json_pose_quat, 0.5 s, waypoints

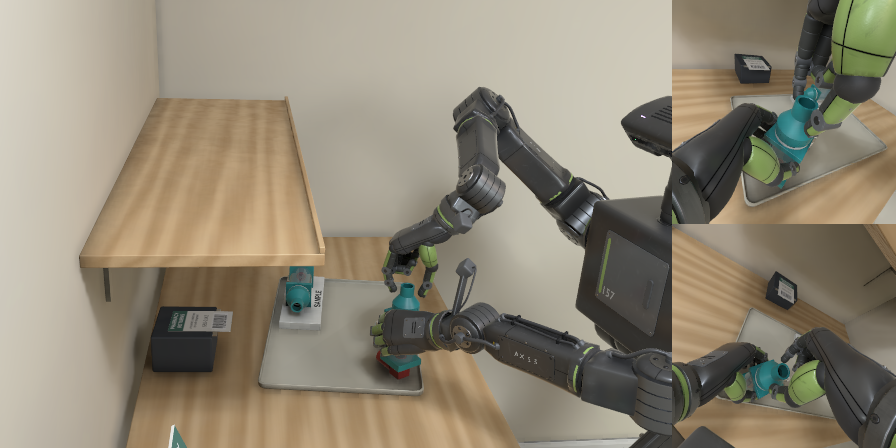R 496 -98 1006, 0 0 -100, 84 -54 0, 22, tips 15 21 125, 16 72 125, 6 43 74, -10 41 65, -21 40 59. L 498 -100 918, -30 -72 -63, -91 41 -3, 40, tips 15 -18 124, 22 -72 126, 3 -74 125, -12 -70 122, -28 -68 109. Base. Camera 1017 971 1597, -31 -87 -37, -95 32 4
{"right": {"position": [0.496, -0.098, 1.006], "rotation": [0.002, 0.876, 0.481, -0.001], "gripper": 0.022, "thumb": [0.015, 0.021, 0.125], "index": [0.016, 0.072, 0.125], "middle": [0.006, 0.043, 0.074], "ring": [-0.010, 0.041, 0.065], "little": [-0.021, 0.040, 0.059]}, "left": {"position": [0.498, -0.100, 0.918], "rotation": [0.351, 0.485, -0.762, 0.246], "gripper": 0.040, "thumb": [0.015, -0.018, 0.124], "index": [0.022, -0.072, 0.126], "middle": [0.003, -0.074, 0.125], "ring": [-0.012, -0.070, 0.122], "little": [-0.028, -0.068, 0.109]}, "base": [0.000, 0.000, 0.000]}

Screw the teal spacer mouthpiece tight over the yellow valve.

{"right": {"position": [0.496, -0.099, 1.006], "rotation": [0.002, 0.557, 0.830, -0.001], "index": [0.015, 0.072, 0.125], "ring": [-0.010, 0.040, 0.066]}, "left": {"position": [0.498, -0.100, 0.916], "rotation": [0.351, 0.486, -0.762, 0.245], "gripper": 0.025, "thumb": [0.016, -0.068, 0.102], "index": [0.020, -0.044, 0.116], "middle": [0.004, -0.054, 0.117], "ring": [-0.012, -0.065, 0.121]}}
